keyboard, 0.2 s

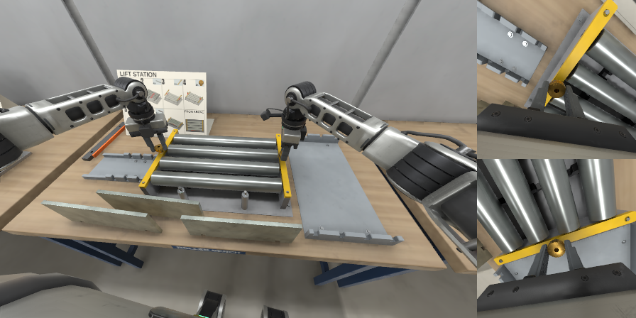R 161 392 406, 1 100 -1, 20 1 98, 31. L -295 392 440, 0 100 0, 97 0 26, 31. Base. Head 11 46. Camera 502, 0 72 70, 100 0 0

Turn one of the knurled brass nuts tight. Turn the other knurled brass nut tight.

R> f1 e23 x10 L> e23 x8
